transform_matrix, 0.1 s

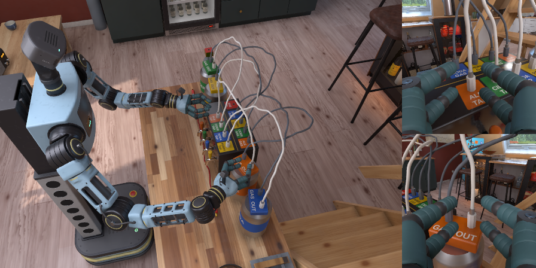R 651 -348 265, 80 60 -4, 60 -80 4, 27, tips 18 -21 131, 19 22 131, -19 22 131, -19 -22 131. L 601 10 220, 91 -41 -6, -42 -91 -6, 28, tips 18 22 131, 19 -22 131, -19 -22 131, -19 22 131. Base. Camera 399 -929 1206, 11 63 -77, 98 -21 -3
right matrix: 0.005 0.601 0.799 0.651 0.059 -0.798 0.600 -0.348 0.998 0.044 -0.040 0.265; gripper: 0.027; thumb: 0.018 -0.021 0.131; index: 0.019 0.022 0.131; middle: -0.019 0.022 0.131; ring: -0.019 -0.022 0.131
left matrix: 0.033 -0.418 0.908 0.601 -0.079 -0.907 -0.414 0.010 0.996 -0.059 -0.063 0.220; gripper: 0.028; thumb: 0.018 0.022 0.131; index: 0.019 -0.022 0.131; middle: -0.019 -0.022 0.131; ring: -0.019 0.022 0.131
base: 0.000 0.000 0.000

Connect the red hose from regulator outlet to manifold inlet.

right matrix: 0.010 0.727 0.686 0.611 0.300 -0.657 0.692 -0.352 0.954 0.199 -0.225 0.264; thumb: 0.018 -0.022 0.132; middle: -0.019 0.022 0.132; ring: -0.019 -0.022 0.132
left matrix: 0.092 -0.500 0.861 0.583 -0.380 -0.817 -0.434 0.040 0.920 -0.288 -0.265 0.219; index: 0.019 -0.023 0.131; ring: -0.019 0.021 0.131
